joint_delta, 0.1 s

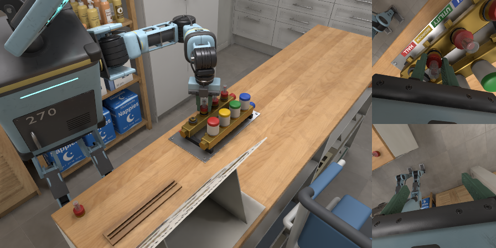R joints 40 133 5 116 -42 91 -158, 307 -394 345, 0 0 -100, 0 -100 0, 110. L joints 130 99 -104 128 -90 94 165, 316 463 95, 0 0 -100, 69 72 0, 30. Torso joints 439. Base. Camera 989 -93 763, -62 43 -65, 59 80 -3

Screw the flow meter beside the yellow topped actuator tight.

L498500501500500500480471 B500500500
